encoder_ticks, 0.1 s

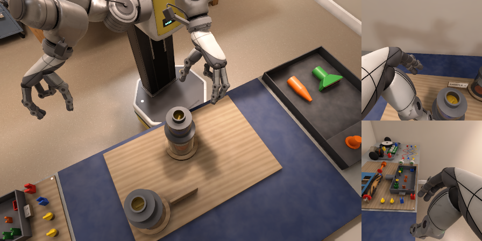R joints 53 140 -42 122 -95 94 -43, 322 -604 1115, 43 -25 -87, -51 -86 0, 58, tips 13 14 134, 25 88 136, 7 87 136, -11 43 71. L joints 115 19 -74 104 66 -80 136, 531 -277 1110, 9 -50 -86, -98 -18 0, 97, tips 10 5 133, 26 -110 135, 7 -107 135, -11 -44 71. Torso joints 589. Camera 787 -549 1626, -36 29 -88, 67 74 -3
2654,3639,1569,3432,969,3116,1563,58,13,14,134,25,88,136,7,87,136,-11,43,71,3357,2269,1203,3236,2801,1136,3597,97,10,5,133,26,-110,135,7,-107,135,-11,-44,71,589

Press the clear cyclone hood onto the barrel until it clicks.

2654,3640,1567,3433,968,3115,1564,59,13,13,134,25,88,136,7,88,136,-11,43,71,3354,2332,1212,3309,2827,1080,3645,96,10,5,133,26,-107,135,7,-107,135,-11,-44,71,590
